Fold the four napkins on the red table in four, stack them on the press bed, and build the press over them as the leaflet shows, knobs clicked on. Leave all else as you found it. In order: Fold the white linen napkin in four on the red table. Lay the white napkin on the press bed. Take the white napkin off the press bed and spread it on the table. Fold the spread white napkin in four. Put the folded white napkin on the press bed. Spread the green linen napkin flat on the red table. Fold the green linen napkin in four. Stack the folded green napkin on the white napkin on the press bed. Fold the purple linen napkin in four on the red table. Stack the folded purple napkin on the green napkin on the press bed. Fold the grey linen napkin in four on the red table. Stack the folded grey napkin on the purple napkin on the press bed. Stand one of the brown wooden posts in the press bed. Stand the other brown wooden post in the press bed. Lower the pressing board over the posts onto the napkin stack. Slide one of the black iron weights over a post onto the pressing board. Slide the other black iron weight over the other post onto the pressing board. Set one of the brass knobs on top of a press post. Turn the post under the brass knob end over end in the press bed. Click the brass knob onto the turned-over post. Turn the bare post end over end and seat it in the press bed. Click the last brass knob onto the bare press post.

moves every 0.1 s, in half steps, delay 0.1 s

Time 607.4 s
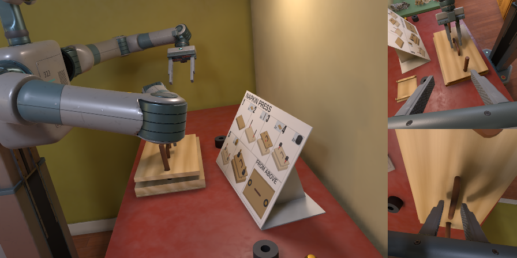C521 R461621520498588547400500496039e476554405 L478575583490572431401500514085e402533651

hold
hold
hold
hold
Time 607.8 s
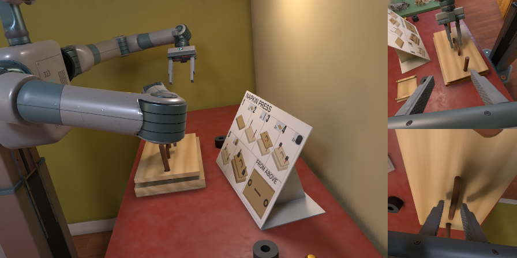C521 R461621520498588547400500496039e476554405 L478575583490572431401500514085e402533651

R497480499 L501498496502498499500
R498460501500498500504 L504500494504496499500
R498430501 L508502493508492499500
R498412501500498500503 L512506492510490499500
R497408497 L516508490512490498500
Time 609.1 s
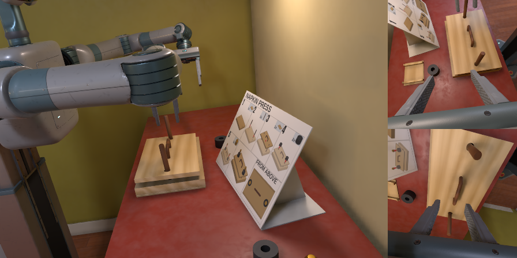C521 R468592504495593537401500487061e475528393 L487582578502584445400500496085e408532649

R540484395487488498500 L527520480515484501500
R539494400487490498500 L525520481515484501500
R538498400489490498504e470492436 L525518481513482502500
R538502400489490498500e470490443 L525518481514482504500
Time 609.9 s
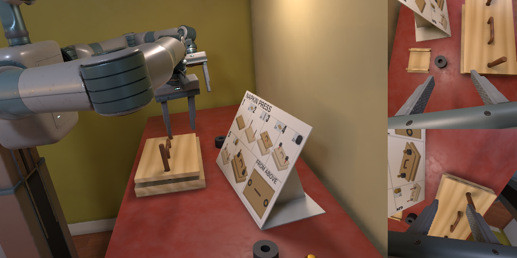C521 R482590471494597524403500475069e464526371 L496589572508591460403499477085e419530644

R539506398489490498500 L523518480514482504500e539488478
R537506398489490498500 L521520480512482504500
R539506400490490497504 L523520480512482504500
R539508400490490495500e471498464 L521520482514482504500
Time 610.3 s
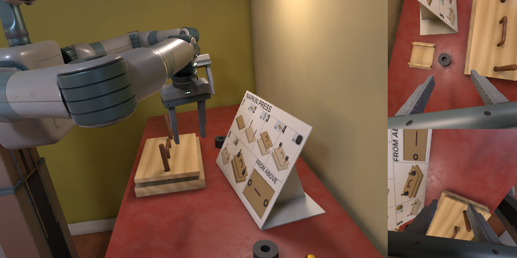C521 R488591454494598518405500469073e458527363 L500592569510594468406499467085e425529640

R539510400490490495500 L521520480513482502500
R538508402490490495500 L519522481513484502500
R538510402490490497504 L518522479512484504500
R538512402490490497500 L516524480512484504500
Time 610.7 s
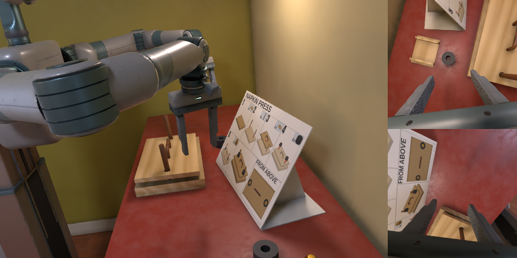C521 R495593438496599512407500464077e453527356 L504596566511597476410500457085e432528636

R540516402492490496500 L516524478511482507500
R539520400492490496500 L516524478511482507500
R539526400492490496504e474506475 L516522478511482507500
R539530400492490496500 L514524478511482507500
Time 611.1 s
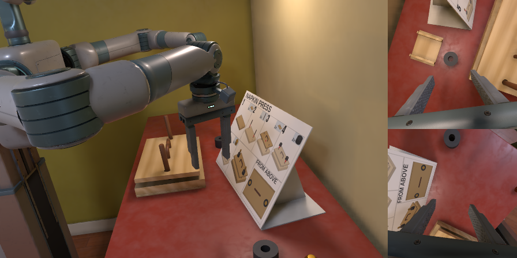C521 R502596421496600508409500458081e448528351 L507601563509598483414499448085e439528630

R539534400494490496500 L514524478511482507500
R539538404494490496500 L514526478511482507500
R538542409494490496503 L512528479511482507500
R536548416492490496500 L511532477511482507500
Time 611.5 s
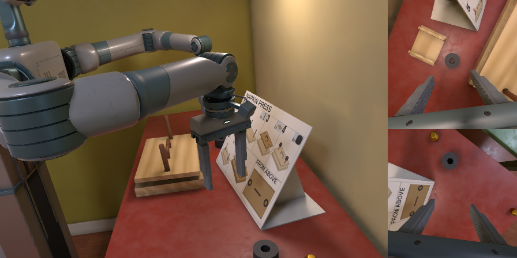C521 R509602405498600505412500453084e444531348 L510605559506599490420499440085e446529624

R536550420492490496500 L510536480511482507500
R533554431495492498500 L508542480508484506500e537510460
R531558443495494498500 L509548482508486506500
R527564455 L507556485506488504500
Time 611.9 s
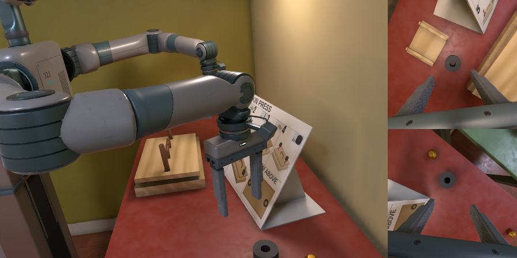C521 R515611392499600501414500448084e444534347 L512611556503600496427500432085e452531618

R524570466 L504562488506490504500
R519562475499498498500 L503558490503492503500
R514550485 L502546493503494501500
R506530492 L501528496
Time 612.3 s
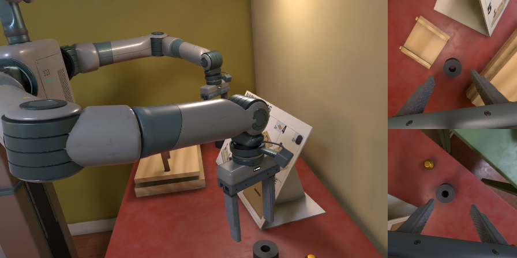C521 R519622386499600500415499447084e445539349 L513621554500600500431500428085e455535613

R501512497
hold
hold
L498498501
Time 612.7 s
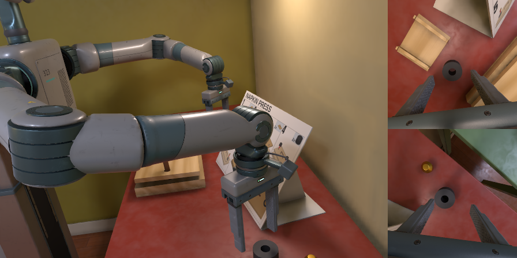C521 R520625385500600500415500447084e445539349 L513624553500600500431500427085e456536613

hold
R499498503
R499498504
hold
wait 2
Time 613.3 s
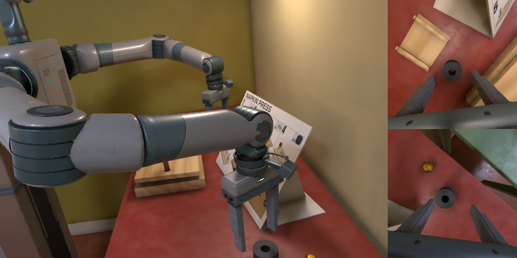C521 R520625386500600500415500447084e445539349 L514624553500600500431500427085e456536613

R504504507500508500500 L499508503
R514514510500516500500 L499518503500498500497
R522526516500524500500 L499534503
R527538516500530500497 L499546503
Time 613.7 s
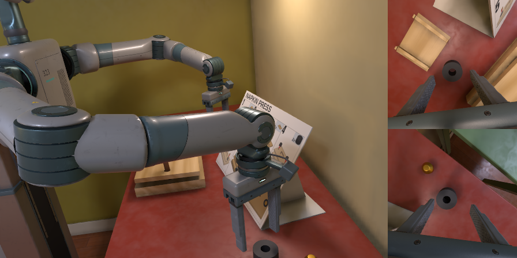C521 R522627387499600500412500453084e447541351 L514626553500600500432500427082e456538612

R521544512497528499500 L499554503
R511550507497522499500 L497556503
R501550504 L499552503
R498546501499506498500 L496548501500500500497
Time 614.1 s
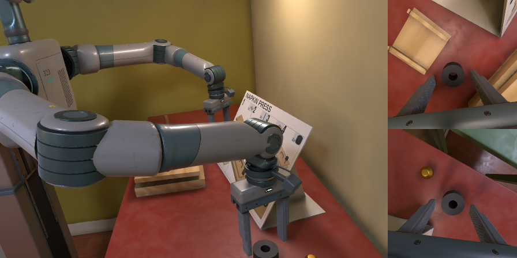C521 R525635388499600500406499465081e450545355 L514636554500600500432500427082e456543611

R498540501 L497540499500500500497
R498530501 L498532501
R498518501 L498518501
hold
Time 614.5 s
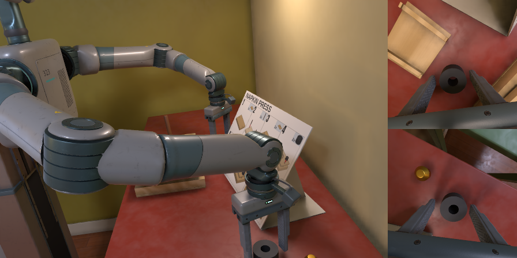C521 R525642388500600500406500466081e451548356 L514642553499600500432500427079e456547610

hold
R498498501
hold
hold
hold
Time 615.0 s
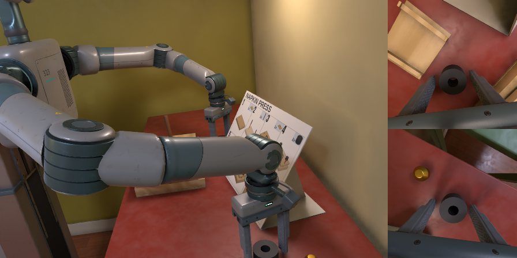C521 R525642388500600500406500466081e451548356 L514642553500600500432500427079e456547610

hold
hold
hold
hold
L497498503
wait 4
R498498501500500500460 L498500501500500500460
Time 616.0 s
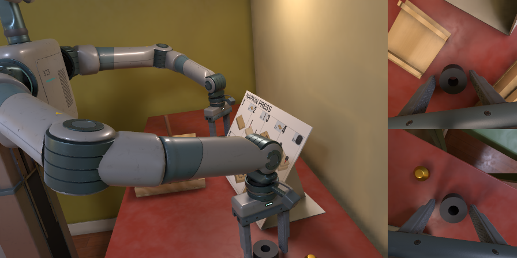C521 R525642388500600500406500466081e451548356 L514642554500600500432500427079e456547611

R498498501500500500460 L498500501500500500460
R498498501500500500460 L498498501500500500460
R499496503500500500490 L498498501500500500490
R499496503500500500490 L498498501500500500490
R499496503500500500490 L498498501500500500490
hold
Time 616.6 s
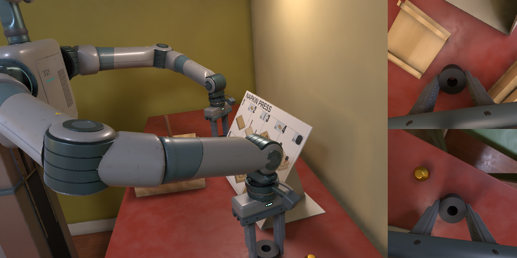C521 R525642388500600500406500466057e451548356 L513642554499600500432500427057e456547611

hold
R494480502 L498484501e506490494
R492460503 L497468499e504480499
R489432504 L496446499e501470504
R481412507 L494428500e500466506
R475400515500498500500 L490422501499496498500e499460509
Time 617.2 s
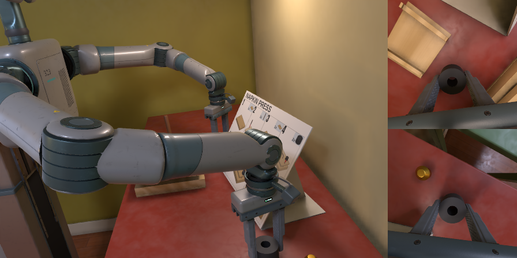C521 R525636389500600500406500466057e449544353 L514638553499600500432500427057e456543612

R470400523 L490416501500492500500e497460510
R466404531500496500500 L491418503500490500500e498460507
R461408541500496500500 L488420502500488500500
R456414549500494500500 L486426503500488500500
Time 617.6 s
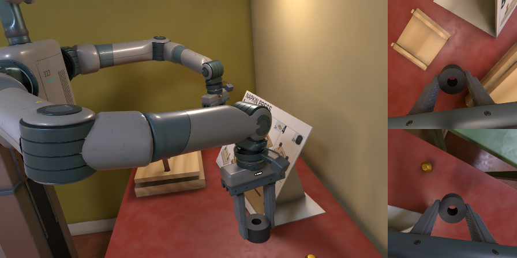C521 R520621392500600500406500465057e446538350 L512625554500600500435500424057e455536614

R449420556 L484430501500486500500
R448432558500494500500e502468499 L484436501500486500500
R449444560 L482444502500486500500
R450454564501494502500 L478450503500488500500
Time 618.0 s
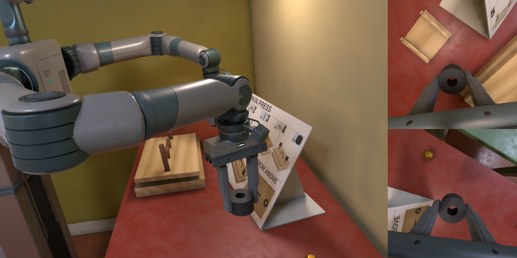C521 R512609401500600500407500462057e445532349 L510614554500600500441500419057e453531616

R449462568501494502500 L475456502500488500500
R451464572500492500500 L473458501500488500500
R450466575500494500500 L471460502500486500500
R447470580500494500500 L467462503500486500500
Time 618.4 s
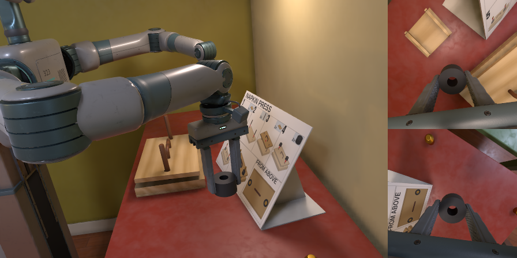C521 R505603412500600499409500459057e447530350 L506608554500600500447500415057e451528618

R446472582500494500500 L463466504500486500500
R446474584500492500500e533488533 L461468503500488500500
R447476586e537484540 L458470502500488500500
R448478588501494502500e537484540 L456472502500486500500
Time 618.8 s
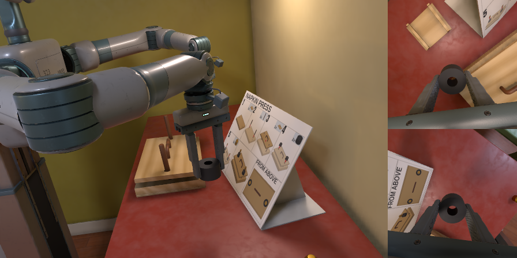C521 R496600426500600499411500455057e451528355 L501603554500600500454500411057e448525621

R446482588501494502500 L456474500500486500500e486486513
R445484587500492500500 L454476501500486500500
R445484587500492500500 L454476501500486500500
R445488585502492499500 L451482500500484500500
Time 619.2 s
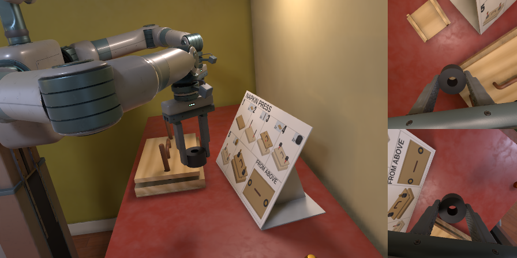C521 R488597440500600499412500452057e458526363 L494599554500600500461500408057e445523624

R446490582502492499500 L449484499500482500500
R448492581500492500500 L446486495500480500500
R447494580500492500500 L441486495500480500500
R450494576 L441488495500480500500
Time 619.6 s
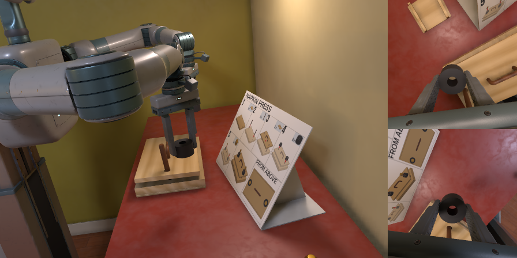C521 R480597454500600499414500448057e465525373 L486597554500600500471500404057e442522627

R454494569500494500500 L444488496500482500500
R460492556 L452490495501486502500
R468494543500494500500 L463492496501490502500
R481494525
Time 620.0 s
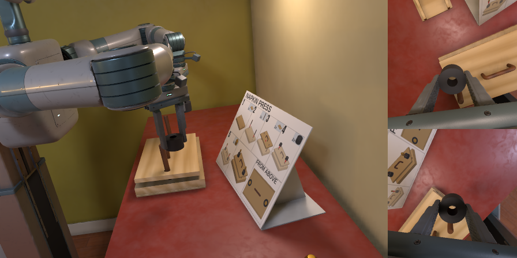C521 R472596465500600499416500445057e470525382 L477597554500600501480501402057e440522629

L489494498500496500500
hold
hold
hold
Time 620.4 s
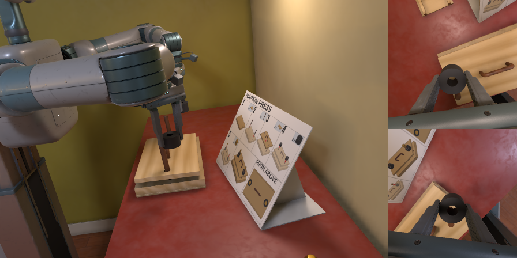C521 R471596468500600499417500444057e471525384 L476597554500600501483500402057e439522630

hold
hold
R496496495 L497494497
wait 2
L497494497
